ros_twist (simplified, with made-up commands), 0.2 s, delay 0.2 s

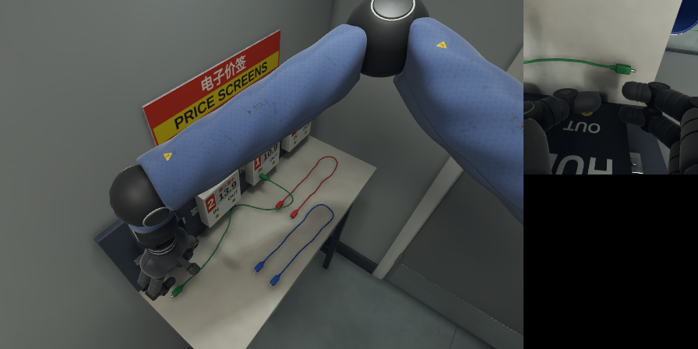R 793 0 903, 15 0 -99, -15 99 -2, 21, tips 0 -23 159, 15 21 160, -15 21 160. Camera 428 76 1597, 46 -48 -75, -73 -69 0

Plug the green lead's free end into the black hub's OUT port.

twist: {linear: {x: 0.016, y: 0.042, z: -0.024}, angular: {x: -0.02, y: -0.09, z: 0.11}}
gripper: {position: 0.022}
thumb: {thumb_x: 0.000, thumb_y: 0.000, thumb_z: 0.000}
index: {index_x: 0.000, index_y: 0.000, index_z: 0.000}
middle: {middle_x: 0.000, middle_y: 0.000, middle_z: 0.000}
